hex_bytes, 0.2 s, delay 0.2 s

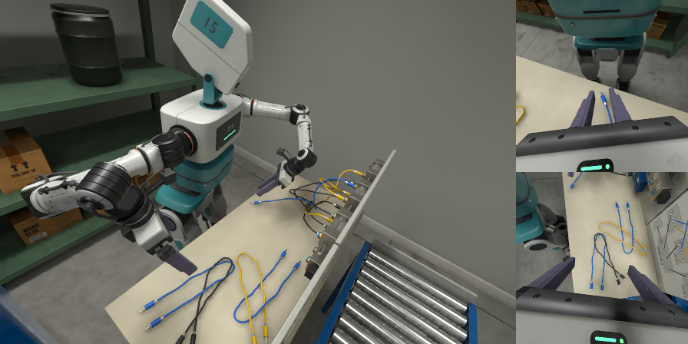R -124 510 353, 33 91 24, 59 0 -80, 128. L 105 675 787, -58 81 10, 17 0 99, 34. Base. Camera 764, 8 59 80, 99 -14 0

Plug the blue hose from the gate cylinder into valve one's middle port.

8008008008008008000007948118B587B6E171CC1F800800800
